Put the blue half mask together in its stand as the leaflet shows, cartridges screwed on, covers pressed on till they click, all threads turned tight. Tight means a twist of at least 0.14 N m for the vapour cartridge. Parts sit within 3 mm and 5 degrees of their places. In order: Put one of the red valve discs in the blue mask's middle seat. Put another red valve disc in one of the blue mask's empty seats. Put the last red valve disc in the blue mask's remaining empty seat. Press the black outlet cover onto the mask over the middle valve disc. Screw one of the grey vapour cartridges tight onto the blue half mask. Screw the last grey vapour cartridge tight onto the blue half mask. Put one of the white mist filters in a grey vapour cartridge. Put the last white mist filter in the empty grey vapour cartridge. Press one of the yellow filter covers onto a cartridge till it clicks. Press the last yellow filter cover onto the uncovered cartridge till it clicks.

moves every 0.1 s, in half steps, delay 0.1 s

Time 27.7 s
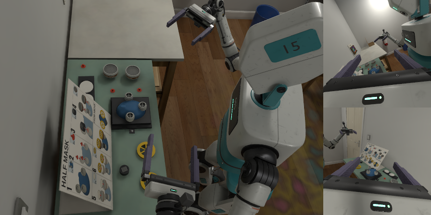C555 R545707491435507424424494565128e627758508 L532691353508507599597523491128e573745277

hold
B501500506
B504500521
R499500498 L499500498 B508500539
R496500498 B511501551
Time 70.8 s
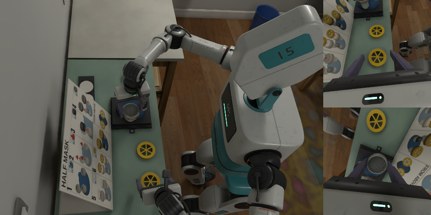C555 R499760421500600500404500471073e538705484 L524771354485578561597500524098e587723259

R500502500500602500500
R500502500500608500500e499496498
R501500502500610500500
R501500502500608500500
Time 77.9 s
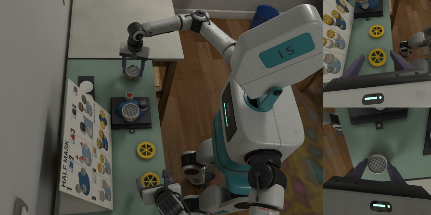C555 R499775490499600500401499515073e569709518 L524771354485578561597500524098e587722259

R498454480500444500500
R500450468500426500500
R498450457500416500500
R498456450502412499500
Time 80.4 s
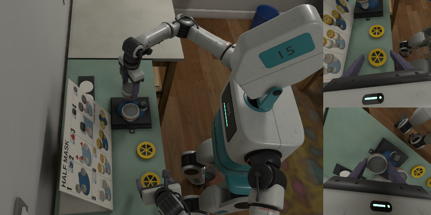C555 R497759448500600500554500416073e549704501 L524771354485578561597500524098e587722259

R500506500498524501500
R502506499498548501500
R500506500500574500500
R500506500500596500500e501498502
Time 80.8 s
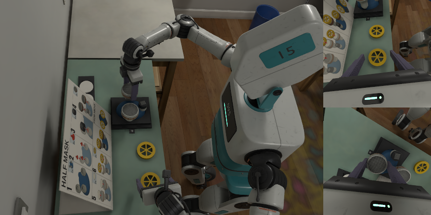C555 R497759448500600500538500407073e549704501 L524771354485578561597500524098e587722259

R500506500501604502500
R500506500501606502500
R500506500501606502500
R500506500501606502500
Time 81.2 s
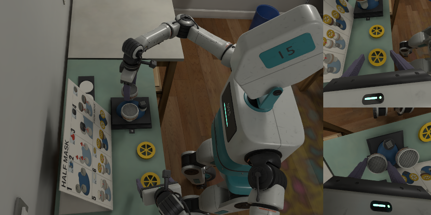C555 R497760448500600500474500403073e549704501 L524771354485578561597500524098e587722259

R500506500501606502500
R500506500501606502500
R498504501501604502500e501498502
R498504501501604502500
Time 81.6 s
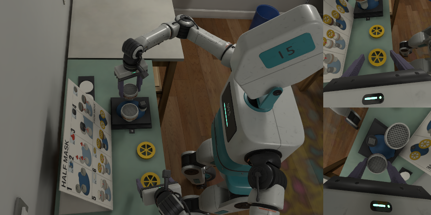C555 R497760448500600500408500460073e549705501 L524771354485578561597500524098e587722259

R498504501501606502500
R498504501500606500500
R498502501500606500500
R498502501500606500500
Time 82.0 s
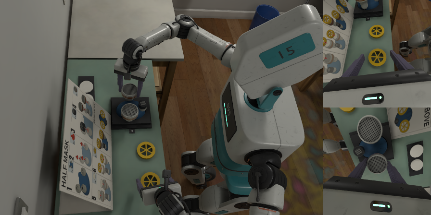C555 R497760448500600499407500537073e549705501 L524771354485578561597500524098e587722259

R498502501500606500500
R498502501500604500500e497492499
R498502501500604500500
R498500501500606500500
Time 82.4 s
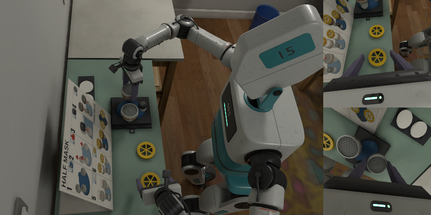C555 R496760448500600500462500592073e549704501 L524771354485578561597500524098e587723259

R498500501500606500500
R498500501500604500500
R497500499500604500500
R497500499499604498500
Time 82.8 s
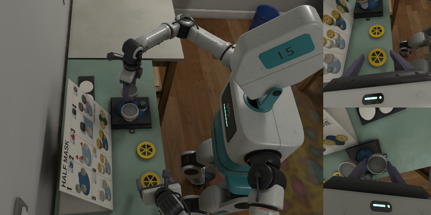C555 R496760448499600500539500592073e549704501 L524771354485578561597500524098e587723259

R498500501499604498500
R500500500500604500500
R500500500500604500500
R499500498498604501500
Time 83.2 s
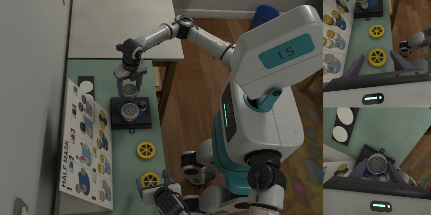C555 R496760448500600500593500536073e548705501 L524771354485578561597500524098e587723259

R499500498498604501500
R499500498498598501500
R499500498498560501500
R500500500498520501500
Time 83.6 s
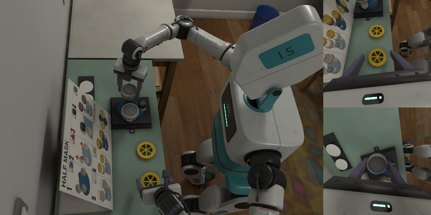C555 R496760448500600500592500461073e548705501 L524771354485578561597500524098e587723259

hold
hold
R500500500500500500514
hold
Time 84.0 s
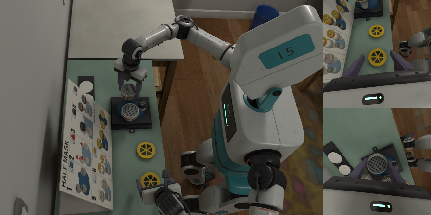C555 R496760448500600500588500453073e548706501 L524771354485578561597500524098e587723259

hold
hold
hold
hold
R499500498500478500500
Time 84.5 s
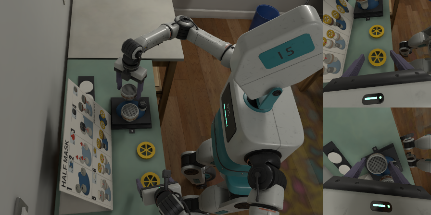C555 R496760448500600500588500453087e548705501 L524771354485578561597500524098e587723259

R499500498500436500500
R500500500500408500500
R500500500500398500500e501492502
R500500500500398500500
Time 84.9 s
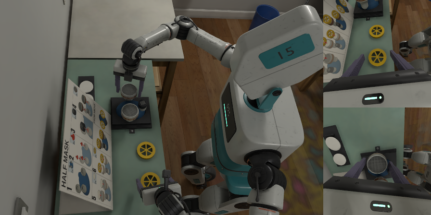C555 R496760448500600500600500492087e548706501 L524771354485578561597500524098e587723259

R498500501500398500500
R500502500500398500500
R500502500500398500500
R500500500501398502500
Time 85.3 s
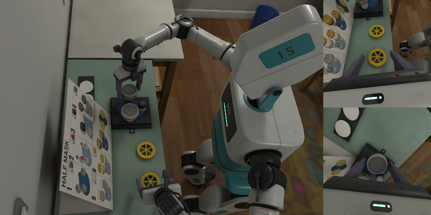C555 R496760448500600500576500564087e548705501 L524772354485578561597500524098e587722259

R500500500501398502500
R500500500500398500500
R500500500500398500500
R500500500500398500500
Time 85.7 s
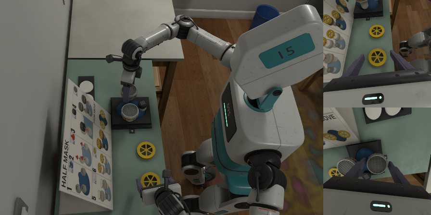C555 R496760448500600500509500600087e548705501 L524771354485578561597500524098e587722259

R500500500500398500500
R500500500500398500500
R500500500500398500500
R500500500500398500500
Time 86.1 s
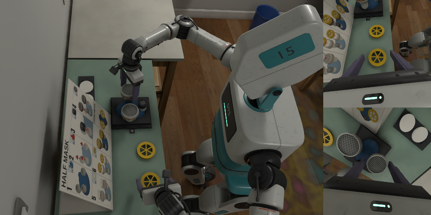C555 R496760448500600500437500577087e548705501 L524771354485578561597500524098e587722259

R500500500500398500500e501494502
R500500500500398500500
R500500500500398500500
R500500500500422500500
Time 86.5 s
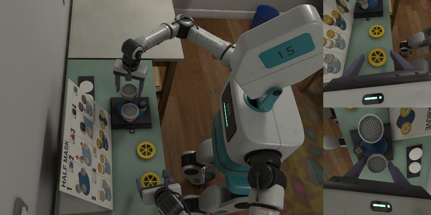C555 R496760448500600500401500511087e548704501 L524771354485578561597500524098e587722259

R500500500500462500500
hold
hold
R500500500500502500483
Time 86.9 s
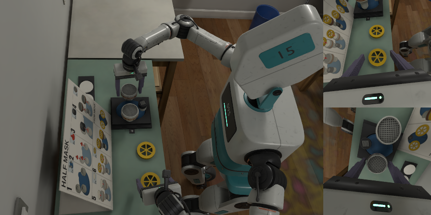C555 R496760448500600500403500474087e548704501 L524771354485578561597500524098e587722259

hold
hold
hold
hold
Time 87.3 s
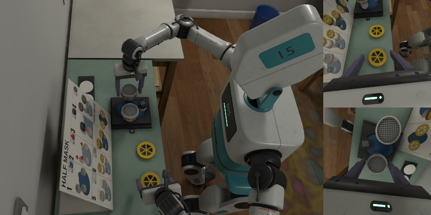C555 R496760448500600500403500475083e548704501 L524771354485578561597500524098e587722259

hold
R500500500500512500500
R500500500500534500495
R500500500500562500500
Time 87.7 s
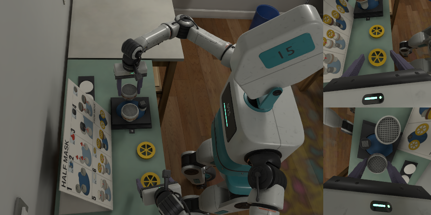C555 R496760448500600500402500479073e548704501 L524771354485578561597500524098e587722259

R500500500500588500500
R500500500500602500500
R500500500500608500500
R500500500500608500500e501494502
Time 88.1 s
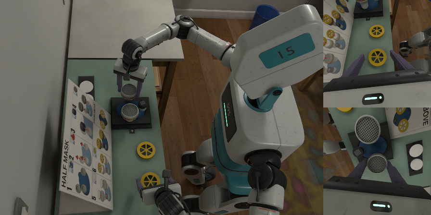C555 R496760448499600500404500529073e548705501 L524771354485578561597500524098e587722259

R500500500499608498500
R500500500499608498500
R500500500500608500500
R500500500500608500500
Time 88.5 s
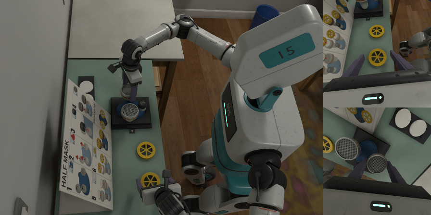C555 R496760448500600500466500594073e548704501 L524771354485578561597500524098e587722259

R500500500500608500500
R500500500498608501500
R498500501498608501500
R498500501498610501500
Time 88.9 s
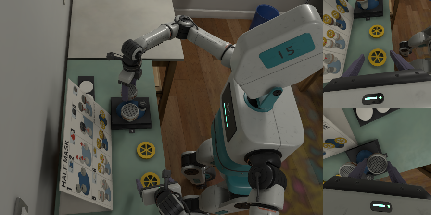C555 R496761448500600500545500589073e548705501 L524771354485578561597500524098e587722259

R497500499500610500500
R497500499500608500500e500496500
R497500499498608501500
R498500501498592501500
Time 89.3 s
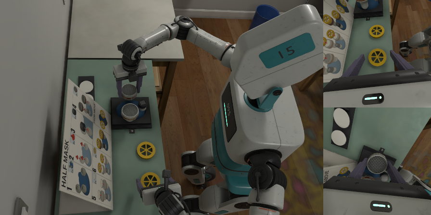C555 R496761448500600500596500527073e548705500 L524771354485578561597500524098e587722259

R498500501498564501500
R498500501501536502500
hold
hold
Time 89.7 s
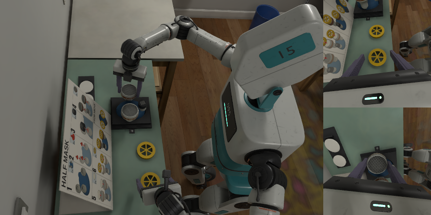C555 R496761448501600500597499477073e548705500 L524771354485578561597500524098e587722259

R498500501499502503500
hold
hold
hold
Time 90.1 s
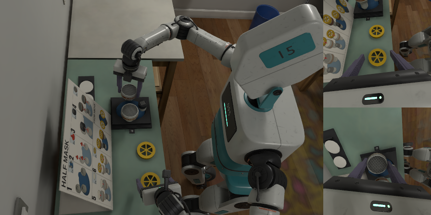C555 R496761448500600500597500476073e548705500 L524771354485578561597500524098e587722259

R498500501501500502513
hold
hold
hold
R498500501
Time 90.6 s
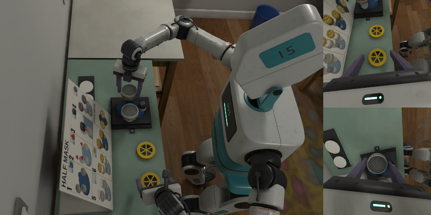C555 R496761448500600500597500476086e548705500 L524771354485578561597500524098e587722259

R500500500498500501500
R500498500
R500490500
R497476499500500500496
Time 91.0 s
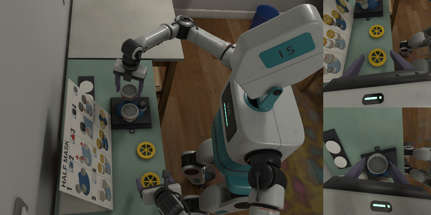C555 R496760448500600500597500476086e548705501 L524771354485578561597500524098e587722259

R491452501
R480434505
R449438512506492503500
R421456519514480508500
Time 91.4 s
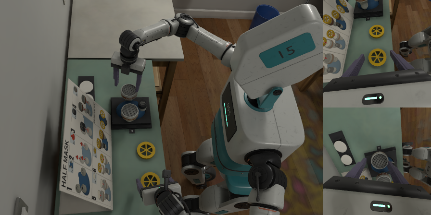C555 R492749449499600500597501476082e547701499 L524771354485578561597500524098e587722259

R403490525527462514500
R396520532539446519500
R397540533546438519500
R401552533550438517500
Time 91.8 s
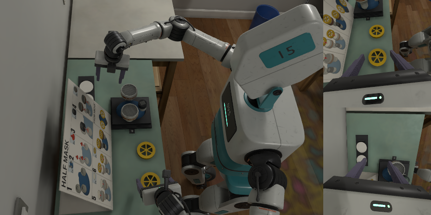C555 R471748455486597520599512509082e540696487 L524771354485578561597500524098e587722259

R408562533554440512500
R414566532558444508500
R428566528554450505500
R447560524548458502500
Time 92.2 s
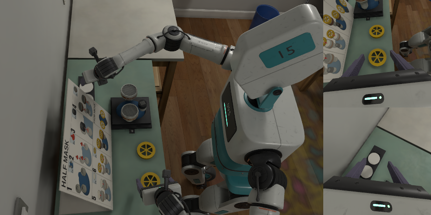C555 R452761462466582546584505554082e535700477 L524771354485578561597500524098e587722259

R467546519535472500500
R483530510523482500500
R493516504
hold
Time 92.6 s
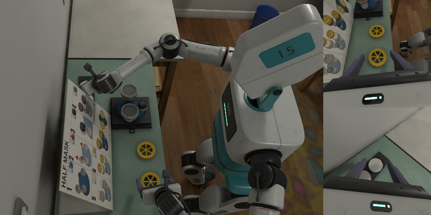C555 R446770465457570556573490568082e534706471 L524771354485578561597500524098e587722259

hold
hold
hold
R498508504
R493514509
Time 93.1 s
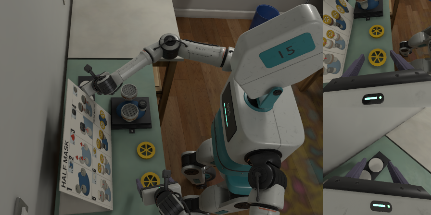C555 R445770465456570556573490568082e534706471 L524771354485578561597500524098e587722259

R494518506
R496518505
R497516502
R498512501
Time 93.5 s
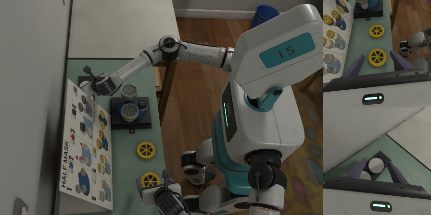C555 R444774467457570556573490568082e534708470 L524771354485578561597500524098e587722259

R500506500
R500502500
R500502500502498499478
hold
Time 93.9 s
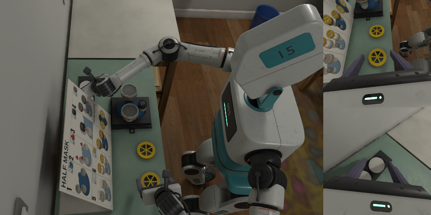C555 R444775467456570556573490568082e534709470 L524771354485578561597500524098e587722259

R500500500500500500500
hold
hold
hold
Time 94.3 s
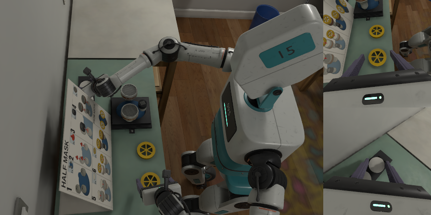C555 R444776467456570556572490568063e534710469 L524771354485578561597500524098e587722259

R500498500
R501488502
R504474500499498498500
R515456494495490496500
R527442486494480494500e517452560 Le500502500
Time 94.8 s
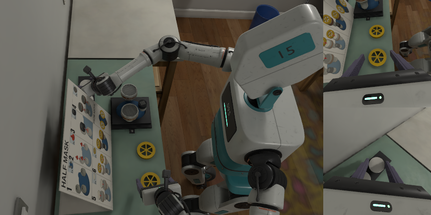C555 R444774467456570556572490569062e534708471 L524771354485578561597500524098e587722259

R545436482492472491500e530446578
R563438477491466489500e539452586
R574444472490466492500e544460583
R579450469490466492500
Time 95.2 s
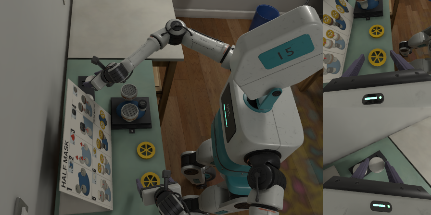C555 R454760463450576543556490582062e540698487 L524772354485577561597500524098e587723259

R584460469490464492500
R587466467491464493500
R590472468492464495500
R590478468492464495500
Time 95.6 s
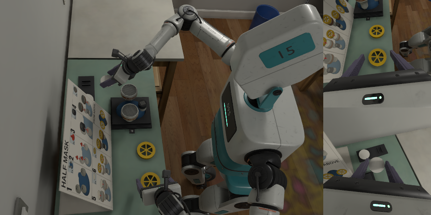C555 R472750456445580523531494595062e551692503 L524772354485578561597500524098e587722259

R584486469494468497500
R572496472494474497500e542500536
R549506480496480498500e530500524
R528510488497488499500
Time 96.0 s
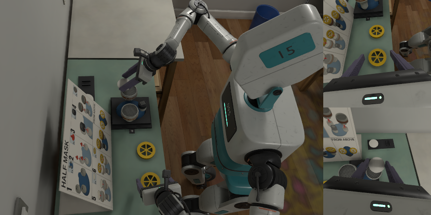C555 R490746449442582505508499600062e562692513 L524771354485578561597500524098e587722259

R511508496497494499500
R503504498499498498500
hold
hold
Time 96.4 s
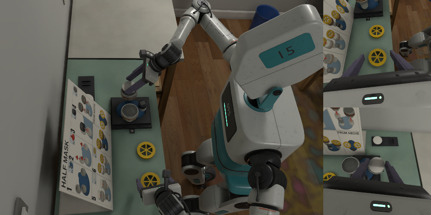C555 R494748448443582501502500600062e565693515 L524771354485578561597500524098e587722259

R498508501
R500516500
R501518502
R501518502
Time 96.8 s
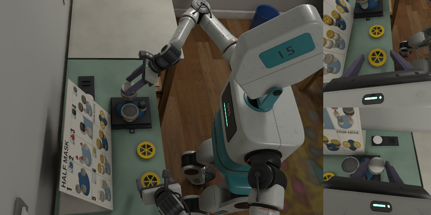C555 R494750448443582501502500600062e564694515 L524771354485578561597500524098e587722259

R500512500
R500508500500500500516
hold
hold
